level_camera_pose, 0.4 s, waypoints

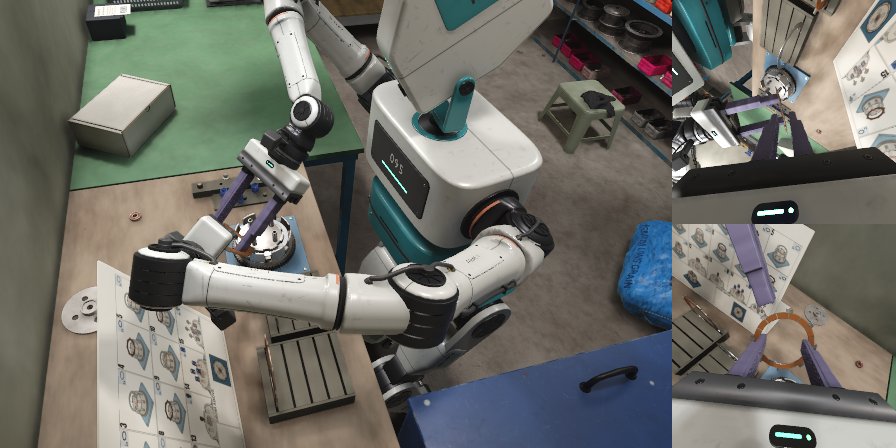R -163 679 578, -56 69 -46, -71 -12 70, 64. L -171 632 505, 2 69 72, -62 58 -53, 20. Base. Camera 855, 3 74 67, 100 -5 0
R459670395444569454429488570064 L457658376502569572438558447020 B500500500

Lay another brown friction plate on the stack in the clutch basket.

R463675402456585471440497580067 L463662376507583555426541447020 B500499500
